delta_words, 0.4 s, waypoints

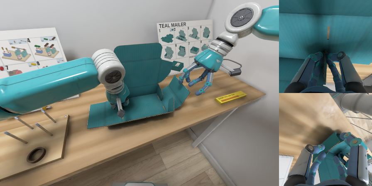R 195 241 314, -41 91 -10, -88 -42 -22, 39, tips 0 -12 123, 55 0 123, 0 40 123, -8 0 113. L -81 331 290, -1 96 29, -48 25 -84, 0, tips 0 7 119, 6 0 122, 0 -6 122, -9 0 123. Base. Head 1 43. Camera 1169, 0 68 73, 100 0 0

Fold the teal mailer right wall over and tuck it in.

R right 20 down 4 near 9 cw 8 tipright 2 close 1t500500500i500500500m500500500r515500487 L left 2 down 13 near 2 tipnear 1t500495498i484500490m500515491r516500491 B500500500 E500500
